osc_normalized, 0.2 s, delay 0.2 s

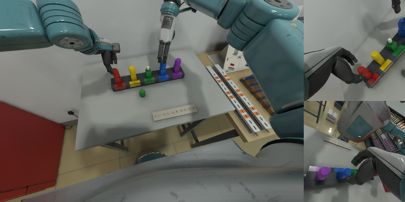R 553 -168 134, -1 1 -100, -83 55 1, 45, tips 15 17 124, 24 77 125, 7 77 125. L 553 60 129, 1 1 -100, -98 18 -1, 45, tips 16 -16 124, 23 -77 126, 6 -76 126. Base. Camera 186 -16 423, 48 -12 -87, -25 -97 0

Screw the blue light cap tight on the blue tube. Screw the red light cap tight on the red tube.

[-0.002, 0.002, -0.002, 0.005, 0.008, 0.035, 0.06, 0.000, 0.000, 0.000, 0.000, 0.000, 0.000, 0.000, 0.000, 0.000, 0.000, 0.000, 0.000, 0.000, 0.000, 0.000, 0.05, 0.000, 0.000, 0.000, 0.000, 0.000, 0.000, 0.000, 0.000, 0.000, 0.000, 0.000, 0.000]
